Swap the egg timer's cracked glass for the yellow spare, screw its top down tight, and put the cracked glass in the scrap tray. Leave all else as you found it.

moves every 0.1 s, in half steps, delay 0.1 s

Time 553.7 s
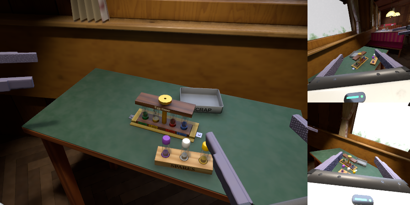C537 R539558313485508599598487516128e542626235 L428561368593513535535498406128e341622328

hold
B505500506
B518500520
B534501536
R500502508 L499504506 B543502547
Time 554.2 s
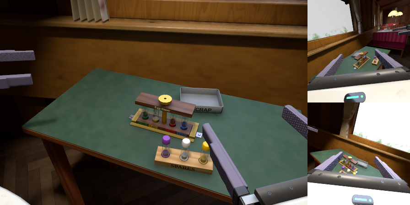C537 R537558331478508597596487523128e545626249 L422561377590513542542498409128e339622330

B544502548
B535501539
B520501522
hold
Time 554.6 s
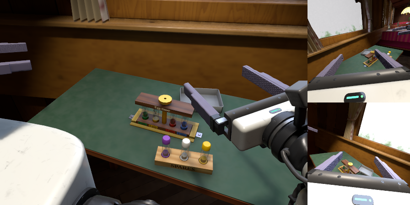C537 R533558355468509594594487533128e550626277 L414561389585513550551498414128e335622334

R500498492 L501496494
L502498498
hold
hold
